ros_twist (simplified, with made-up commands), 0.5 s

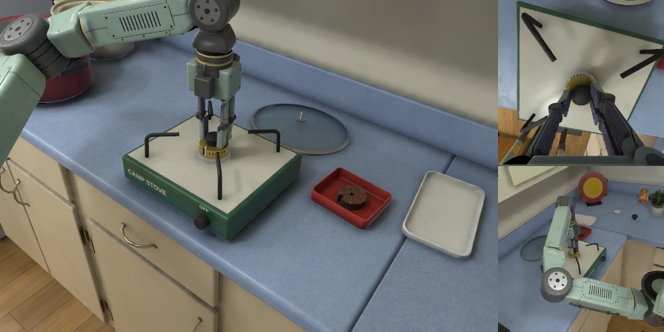R 681 -109 121, 0 0 -100, 29 -96 0, 32. Base. Camera 197 -583 575, 62 49 -62, 65 -76 6

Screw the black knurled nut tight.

twist: {linear: {x: -0.001, y: 0.001, z: 0.000}, angular: {x: 0.00, y: 0.00, z: -2.07}}
gripper: {position: 0.001}
cmd_vel: {linear: {x: 0.000, y: 0.000}, angular: {z: 0.000}}
